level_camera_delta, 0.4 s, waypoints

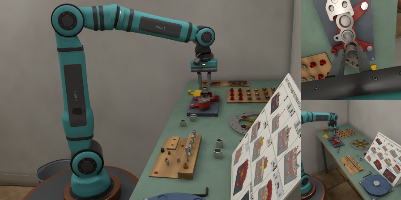R 205 417 1340, 0 100 0, -97 0 25, 26. Camera 505, -3 32 95, 100 9 0

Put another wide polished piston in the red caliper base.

R500515501500501501474
